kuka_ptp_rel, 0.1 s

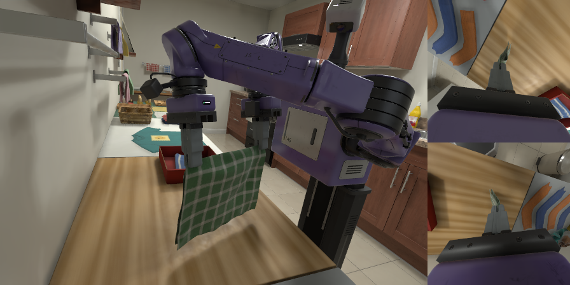R joints 154 -9 53 87 17 -76 49, 374 135 226, -9 21 -97, -41 88 23, 2. L joints 114 28 78 64 -22 -143 -66, 584 233 227, -9 21 -97, 40 -89 -23, 2. Torso joints 646. Base. Camera 690 623 393, -33 -90 -30, -94 31 11

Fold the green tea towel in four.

R: PTP_REL {A1 -0.19, A2 0.50, A3 1.01, A4 1.06, A5 -1.29, A6 2.68, A7 2.56}
R: GRIP(1.3)
L: PTP_REL {A1 1.02, A2 -1.13, A3 -2.03, A4 0.38, A5 -0.56, A6 1.07, A7 -2.90}
L: GRIP(0.0)
